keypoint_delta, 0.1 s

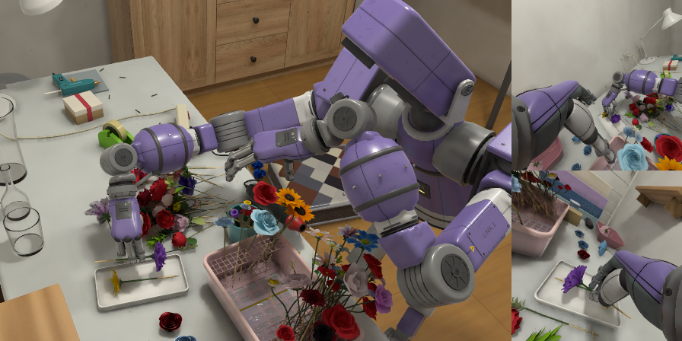R -211 972 867, 9 99 -12, 16 -14 -98, 1, tips 15 37 124, 24 54 125, 6 53 126, -10 41 64. L 49 686 839, -21 95 21, 98 20 6, 96, tips 15 12 123, 21 -106 124, 4 -106 125, -13 -107 122. Base. Camera 1737, 4 63 77, 100 -6 0

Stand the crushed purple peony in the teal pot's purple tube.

R500500500501500496499501504t500502499i500499500m500499500r500500500 B500500500
